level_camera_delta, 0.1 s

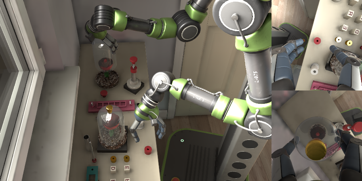R -148 835 1031, 16 94 30, 89 0 -46, 95, tips 0 -55 145, 12 56 147, -12 56 147. L 43 962 641, 8 95 -29, -97 0 -26, 71, tips 0 45 145, 12 -44 147, -12 -44 147. Base. Camera 1795, 0 74 67, 100 1 0

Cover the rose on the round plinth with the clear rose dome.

R500537500500500501486t500511501i500489501m500489501 L500500500500500500501t500500500i500500500m500500500 B500500500
